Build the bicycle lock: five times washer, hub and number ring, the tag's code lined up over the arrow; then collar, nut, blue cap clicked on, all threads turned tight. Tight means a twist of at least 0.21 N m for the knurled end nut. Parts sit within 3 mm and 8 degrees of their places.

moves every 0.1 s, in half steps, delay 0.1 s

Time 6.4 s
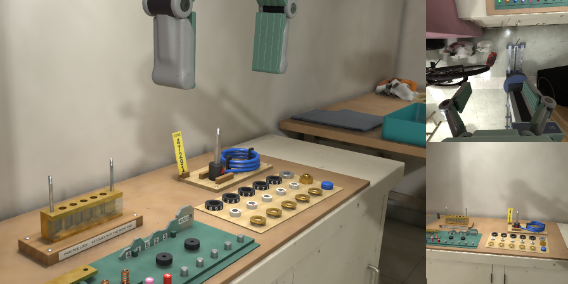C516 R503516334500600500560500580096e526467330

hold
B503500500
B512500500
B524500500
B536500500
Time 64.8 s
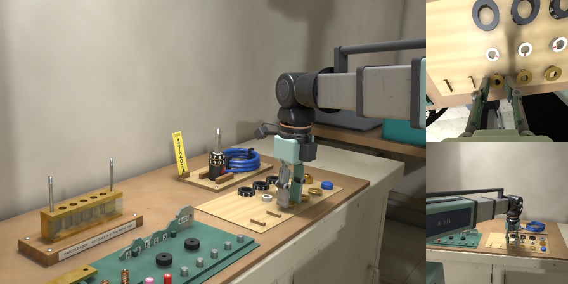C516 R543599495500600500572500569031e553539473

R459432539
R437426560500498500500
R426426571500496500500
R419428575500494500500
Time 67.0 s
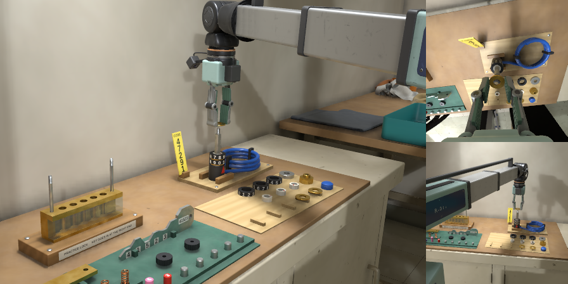C516 R505568531501600500568500573031e517512510

R500526500
R500526500
R500520500
R500514500
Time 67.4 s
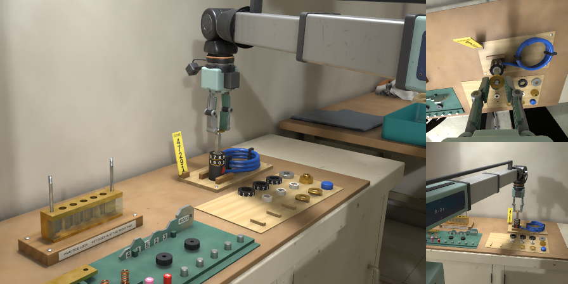C516 R505572531502600501568499573031e516516510

R500508500
R500504500
R500502500
hold
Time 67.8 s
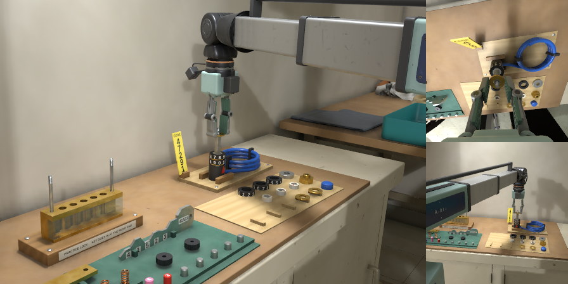C516 R505574531502600501568498573031e516517509

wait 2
R500508500
R500520500
R500536500499500503500
R500546500
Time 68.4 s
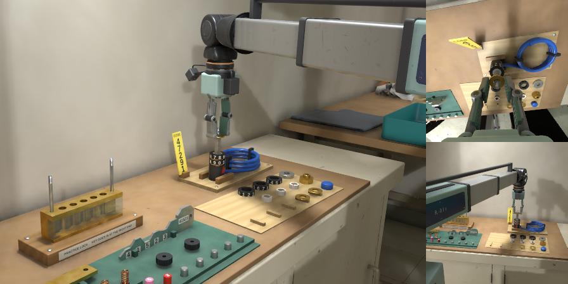C516 R505576531502600501568499573031e516520510

R500544500499500503500
R500536500
R500526500
R500516500
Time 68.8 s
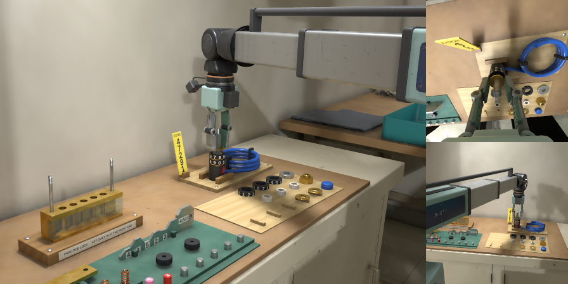C516 R505583531500600500568500573031e517526510

hold
R500502500
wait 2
R500500500500500500510
R500500500500500500509
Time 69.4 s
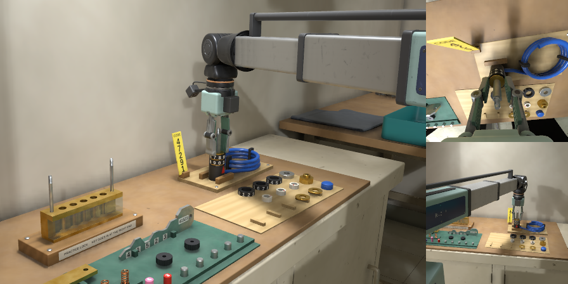C516 R505585531500600500568500573031e517527510

hold
hold
R503496497
R508490493
